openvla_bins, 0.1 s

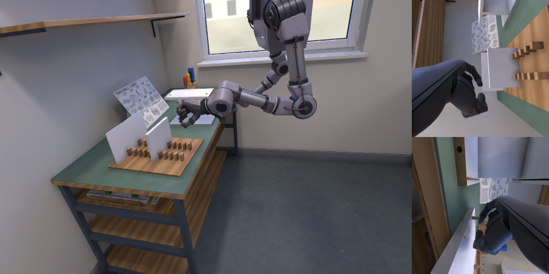R 79 -223 1638, -15 15 98, -99 -5 -15, 6, tips 16 31 108, 22 61 109, 5 44 74, -11 40 66, -27 38 59. L -112 -56 966, -73 68 12, 41 57 -71, 6, tips 16 -31 108, 22 -62 110, 5 -43 74, -11 -40 66, -27 -38 59. Base. Camera 1417, -11 -88 -47

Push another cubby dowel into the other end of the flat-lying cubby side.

128 130 129 128 128 128 18 128 128 128 128 128 128 128 128 128 128 128 128 128 128 128 128 128 128 128 128 128 18 128 128 128 128 128 128 128 128 128 128 128 128 128 128 128 128 128 128
